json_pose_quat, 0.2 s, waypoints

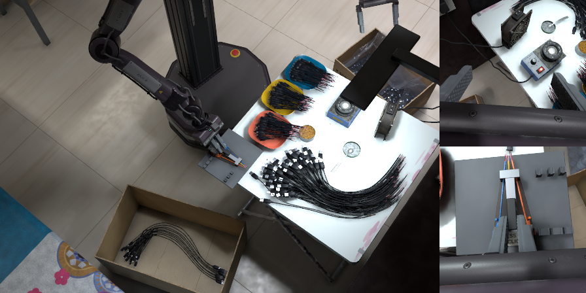R 404 -292 43, 52 11 -85, 20 -98 0, 12. L 522 357 282, 60 -34 -72, -49 -87 0, 110. Base. Camera 1133 -769 1794, -38 24 -89, 65 75 -7
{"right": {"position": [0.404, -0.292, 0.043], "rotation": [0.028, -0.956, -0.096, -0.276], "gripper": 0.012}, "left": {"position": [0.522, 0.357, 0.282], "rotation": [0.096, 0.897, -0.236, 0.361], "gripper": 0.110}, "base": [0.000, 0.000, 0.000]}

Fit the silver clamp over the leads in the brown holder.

{"right": {"position": [0.402, -0.291, 0.035], "rotation": [0.027, -0.956, -0.096, -0.274], "gripper": 0.000}, "left": {"position": [0.521, 0.357, 0.282]}}
